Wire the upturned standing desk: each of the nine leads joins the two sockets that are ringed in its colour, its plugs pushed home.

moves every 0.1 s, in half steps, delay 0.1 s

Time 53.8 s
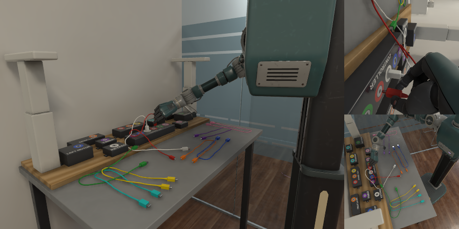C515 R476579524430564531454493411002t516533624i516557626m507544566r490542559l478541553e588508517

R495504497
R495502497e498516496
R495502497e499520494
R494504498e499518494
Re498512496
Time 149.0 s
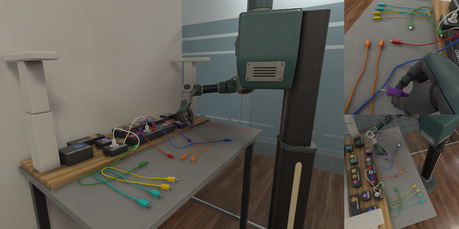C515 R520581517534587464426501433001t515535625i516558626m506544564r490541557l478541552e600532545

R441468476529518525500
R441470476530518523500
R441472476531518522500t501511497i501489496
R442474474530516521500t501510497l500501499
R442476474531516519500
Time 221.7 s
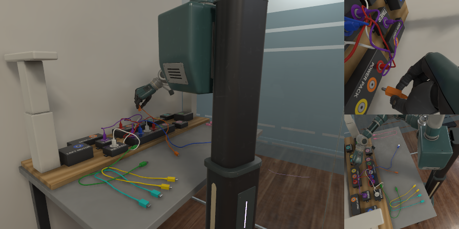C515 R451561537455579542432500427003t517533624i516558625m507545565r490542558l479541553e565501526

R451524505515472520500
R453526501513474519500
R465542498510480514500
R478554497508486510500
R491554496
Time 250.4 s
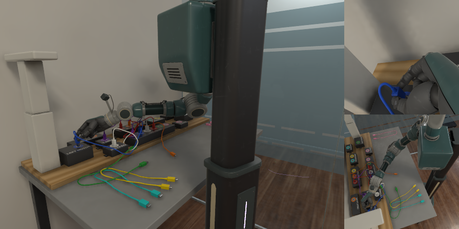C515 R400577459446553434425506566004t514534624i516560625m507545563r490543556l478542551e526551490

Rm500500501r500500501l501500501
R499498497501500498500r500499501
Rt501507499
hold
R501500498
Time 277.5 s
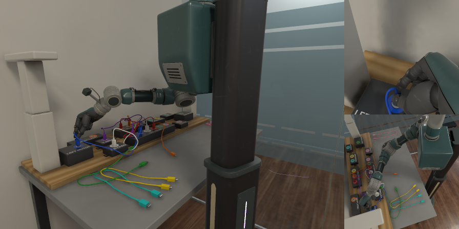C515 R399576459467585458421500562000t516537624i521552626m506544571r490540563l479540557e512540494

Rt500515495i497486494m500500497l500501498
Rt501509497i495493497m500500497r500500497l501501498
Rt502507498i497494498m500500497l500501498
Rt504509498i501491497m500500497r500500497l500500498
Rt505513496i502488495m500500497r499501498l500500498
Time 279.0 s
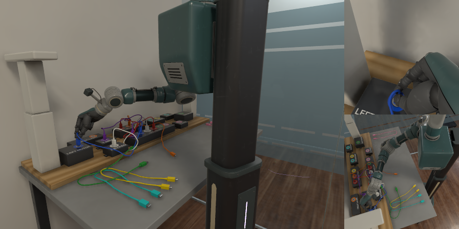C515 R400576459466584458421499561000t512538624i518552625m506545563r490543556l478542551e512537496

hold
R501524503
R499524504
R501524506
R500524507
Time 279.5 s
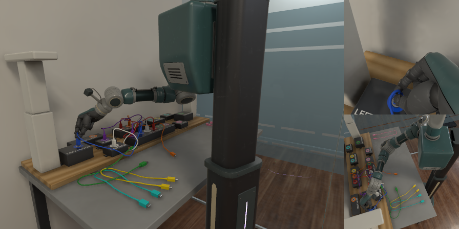C515 R400576459466584458421499561000t512538624i518551625m506545563r490543556l478542551e512537496

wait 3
R502524504
R501526506
R500528507
hold
R503528507
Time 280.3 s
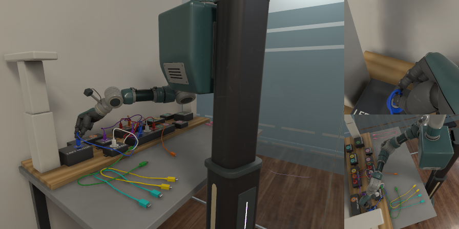C515 R400576459466584458421499561000t512538624i518551625m506545563r490543556l478542551e512537496

R504530508
R505530506
R505528503
R504528505
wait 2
R502528504
R499528502
hold
R497528501
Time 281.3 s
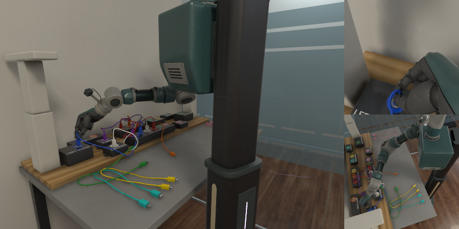C515 R400576459466584458421499561000t513538624i518551625m506545563r490543556l478542551e512537496

R498528499
R498528499
hold
hold
hold
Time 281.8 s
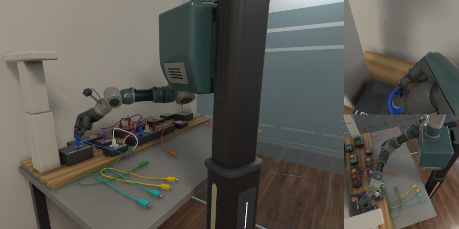C515 R399576459467584458421499561000t512538624i518551625m506545563r490543556l478542551e511537496

R500530500
R498530499
R496532499
hold
R497526501
R498526499
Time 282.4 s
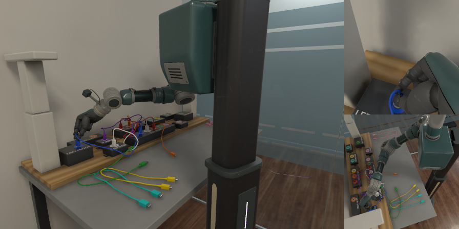C515 R399577459467584458421500561000t512538624i518551625m506545563r490543556l478542551e511537495

R499526497
R501526498
R500526500
R501526503
hold
hold
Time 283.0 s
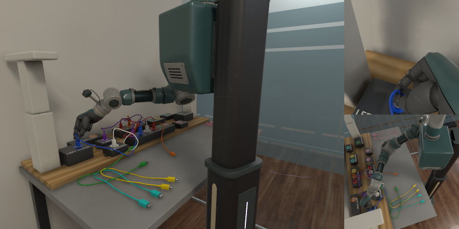C515 R399577458467584458421499561000t512538624i518551625m506545563r490543556l478542551e511537495

R499520502
R500514500t504512496i501491496m500500502r500500502l500499501
R498506499t503500499i499504499m500499507r500499503l500499503e498492506
R498498499t503491500i498513500m500499507r500498508l501497506e496482512
R502486501t503490501i497515501r500499505l501498507e500482514
R507466505t501491501m500500502
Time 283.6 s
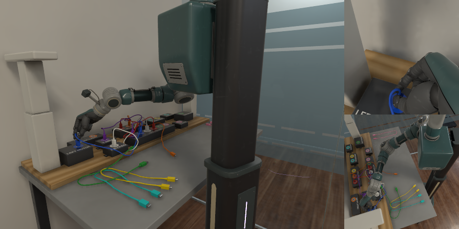C515 R399577458468585458421500562000t514535624i517555624m506544569r490541560l478540554e510536496

R515440510t500497500i499504500m500500502r500500502
R520420516500498500500m500500502l500500501
R532422520500492500500t500501500m500500502r500500502e521456546
R548438519501484498500m500500502r500500502
R571464517504474498500m500500502
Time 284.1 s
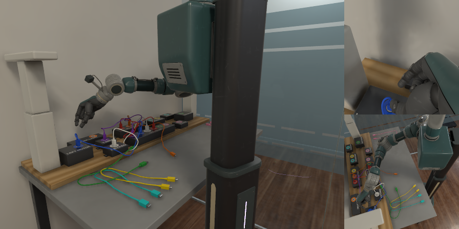C515 R403562462468585458420500560012t515528624i515566625m506544572r490541565l479539559e513529504

R589484516504466498500
R599498515504460498500
R602504515504458498500e586466548
R602510515504458498500e587462543
R603514513505458496500
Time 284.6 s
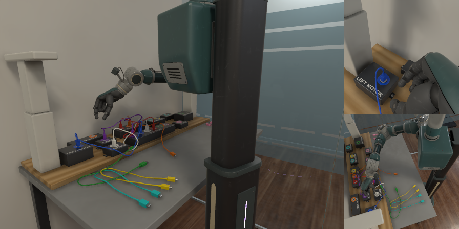C515 R426557466483587454406499534012t515528624i515566625m506543574r490541566l479539559e532521517

R603518513507458497500
R603522513506458499500
R603528513506458499500
R601530512506458499500
R602536510506458499500
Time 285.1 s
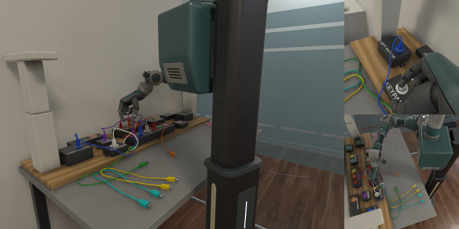C515 R454562470500590456400499498012t515528624i515566625m506543574r490541566l479539559e554514523

R604540511506458499500
R604544511504458501500
R603546513504460501500
R599550512504462501500
R591552510504464501500e551500487
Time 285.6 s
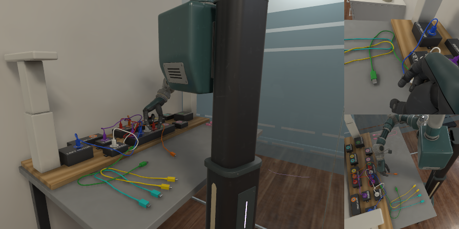C515 R482573474515592462407499463012t515528624i515566625m506543574r490541566l479539559e574514521

R569560506504472501500
R544562504504480501500
R520556499
R506542499
R498524499
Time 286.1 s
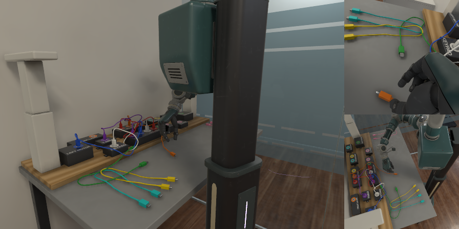C515 R497587476521593469417500444012t515528624i515566625m506543574r490541566l479539559e582517517

R497508498500500500500
R499500497
hold
R499500497498500499500
R497512493487502491500
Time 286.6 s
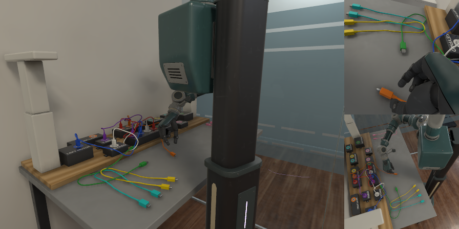C515 R497590476521593469417500444012t515528624i515566625m506543574r490541566l479539559e581519517

R497526491475506483500
R496532488470506479500
R497532486468506480500
R498530489468506480500
R498532492469506481500
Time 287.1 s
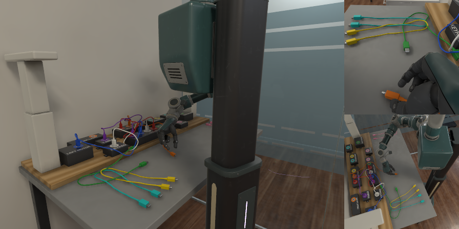C515 R497596474531581450415500447012t515528624i515566625m506543574r490541566l479539559e575526516

R498530496482504487500e474522492
R499526497
R501516498
hold
Rt499505499i500497500r500500499
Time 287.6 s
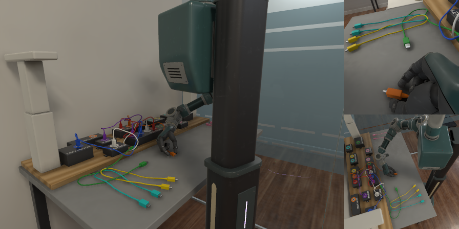C515 R497602473536569438414500449012t517528624i515566625m506543574r490541566l479539559e570531514

Rt499512497i501490498m500500497r500500497l500501498
Rt500518494i502484495l501500497
R502504497501500498500t500515495i502485495m500500497r500500497l501501497
R501500498m500500497r500500497l501501498
R501486498m500500497l500500498
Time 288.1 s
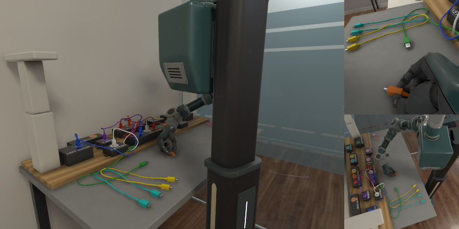C515 R497602473536569438414500449000t517537622i516560624m506544571r490541563l479539557e570531514

R501466498m500500497r500500497l500500498
R497440498502500501500t500507498i501493498m500500497l500500498
R491422496504500501500t499503500i500497500m500500497r499500497l500501498
R481408492509500501500t500503500m500500497l500501498e507450525
R476408488513498502500t500504499i501496499m500500497r500501498l500501498
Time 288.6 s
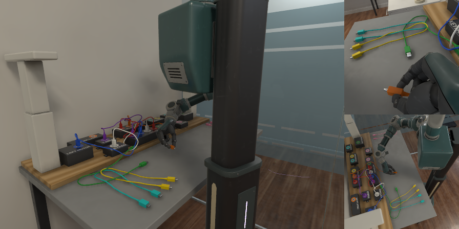C515 R497593473536570438414500449001t516536623i516560624m507544567r491541559l479540554e573526516

R482440490510498500500t501506498i501494498m500501498
Rt501508497i501492497r500501499l500501499
R499498497t501510497i501491497m500501499r499501499
Rt500504499i500496499
Rt500503499i500497499r500501499 B500499501
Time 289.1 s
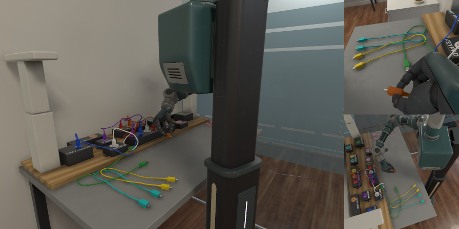C515 R493579472537574444414504449001t515536623i516560624m507545563r490542557l478542551e572519519

B501494509
Rt500505499i501495499r500501500 B502483524
B505471542
B508462555
Ri501494498 B510456564
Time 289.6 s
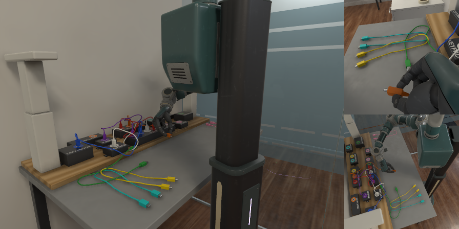C515 R494579473540574446418504444002t515536623i516560625m507545563r490543556l478542551e570519526

Rt501506498 B510453567
B509455566
B508461558
B507469547
B505479532
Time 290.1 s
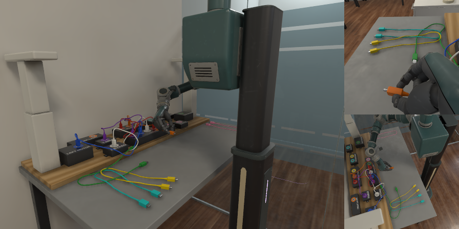C515 R496579481551574456433503426001t515536623i516560625m507545563r490543556l478542551e557519549

B502491514
hold
hold
hold
hold
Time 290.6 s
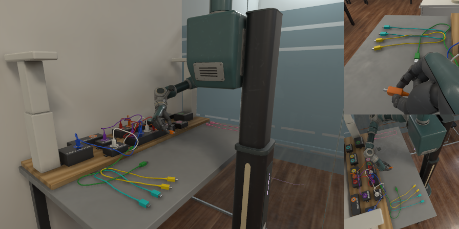C515 R495579482554574460437504422001t515536623i516560625m507545563r490543556l478542551e553519555

hold
hold
hold
hold
R488454489509500504500
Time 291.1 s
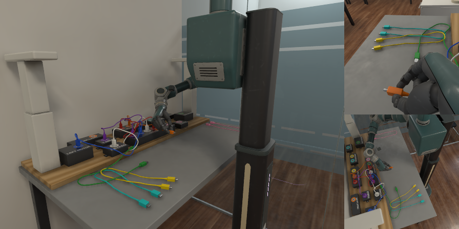C515 R496579483554574460437503422001t515536623i516560625m507545563r490543556l478542551e553519554

R477408481516500509500
R468388476519500511500i501493498
R468396473519498511500t501508498i501492498e463440511
R466402476519498511500t501510497i501490497e458438508
R464406478519500511500t501508498i501492498e454436502
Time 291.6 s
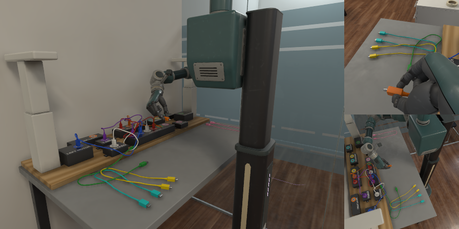C515 R490559479549582470437509423001t515536623i516560625m507545563r490543556l478542551e548509557

R465414480518500510500t501505498i501494498
R467420482516500511500
R465426483518500513500
R464430485518500513500
R461438485518500513500
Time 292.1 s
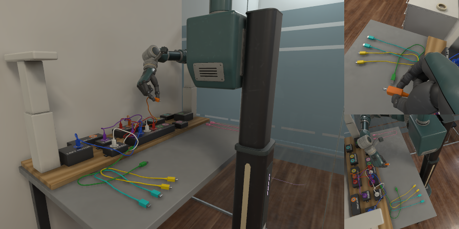C515 R480538476540590484436515425001t516536623i516560625m507545563r490543556l478542551e536493557

R459444489517500514500e466446486
R460450491517500514500
R461454493515500513500
R460462494514500515500
R459468496516500516500
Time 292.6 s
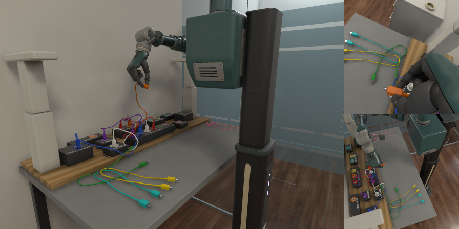C515 R470524474529596499434519428001t516536623i516560625m507545563r490543556l478542551e526480552

R458474498516500516500
R457480499516500516500
R454486502516502516500
R454492502516502516500
R453498504515500517500
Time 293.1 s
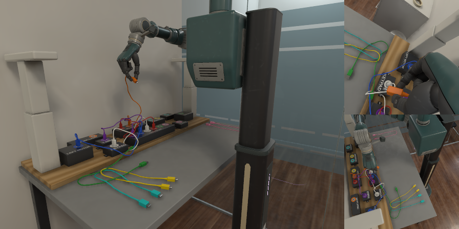C515 R458518476515598512431520431001t516536623i516560625m507545563r490543556l478542551e520473548

R454504507515500517500
R452510510515500517500e485490487
R452516510515500517500
R450522512513500519500
R451528515513500519500
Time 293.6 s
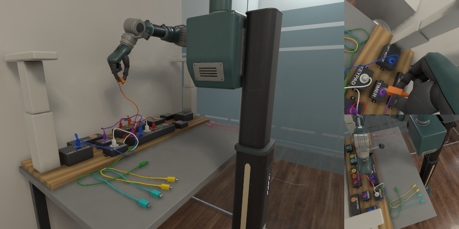C515 R444520479501597525428518433001t516536623i516560625m507545563r490543556l478542551e515470544

R450532516513498519500
R449538518512498518500t500506499
R446546518512500518500
R446552521511500520500t500508498i501493498
R445558523512498521500t500510497i501491498
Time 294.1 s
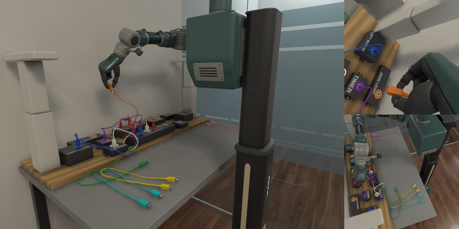C515 R430529485485592535426513434002t516536624i516560625m507545563r490543556l478542551e511475542

R445562527512498521500t501512496i502489497e486538493
R443568526511498520500t501513496i502487496
R442574528511498520500t501514495i502486495
R442582530511498520500t501515494i502485494
R443586533511498520500t502516494i503483494
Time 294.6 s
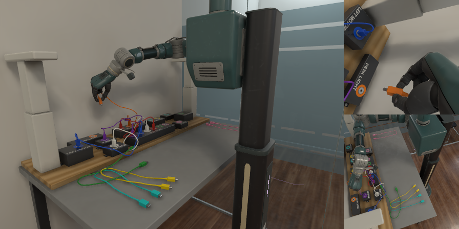C515 R414545492470585544425507434000t515537624i516560625m507545563r490543556l478542551e507487540

R443590533511498520500t501516494r500500499
R446592533510496517500
R458590525508496513500e489568473
R474584516505498511500e495564475
R488568506e498552479
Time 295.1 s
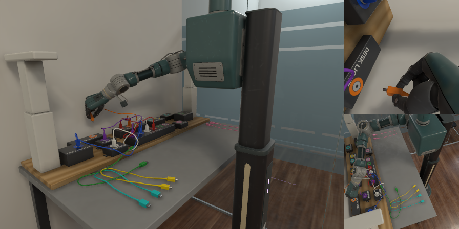C515 R399568502457575550426501433000t515537624i516560625m507545563r490543556l478542551e504505535

R497548501
R499524497t501511497i501489496
Rt501506499i500493498
Rt501506498
Rt501507498
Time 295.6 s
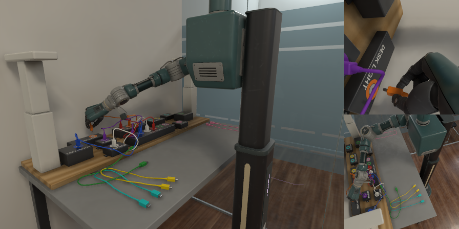C515 R397579503454574550426500433001t515537624i516560625m507545563r490543556l478542551e504513532

hold
hold
hold
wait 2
R507506497508500506500
R511512495514500512500
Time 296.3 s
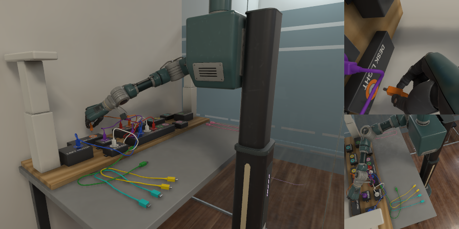C515 R397579503454573550426500433001t516536624i516560625m507545563r490543556l478542551e504513532

R515518493517500514500t500508497i501492497
R515516493515500513500t500507498i501493498
R511514495509500508500
R504510498
R501508498502500501500m500500501
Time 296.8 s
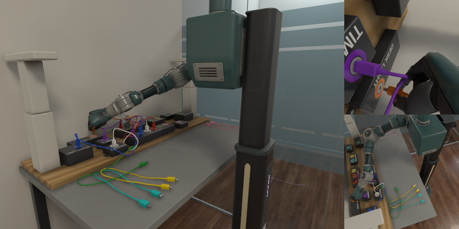C515 R400582502448563558426500433001t516536624i516560625m507545563r490543556l478542551e509522531

R499506497
R497504498
R496504499
R496504499
R494504501
